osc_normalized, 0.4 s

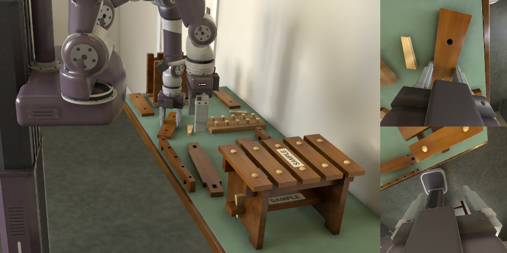R 320 -215 317, 0 1 -100, 0 -100 -1, 94. L 331 415 14, -1 0 -100, -95 31 1, 49. Base. Camera 114 -1382 842, 15 90 -42, 99 -14 5

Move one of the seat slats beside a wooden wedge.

[0.000, 0.000, 0.000, 0.000, 0.000, 0.000, -1.00, -0.001, -0.003, -0.004, 0.000, 0.000, 0.000, -0.28, 0.000, 0.000, 0.000]
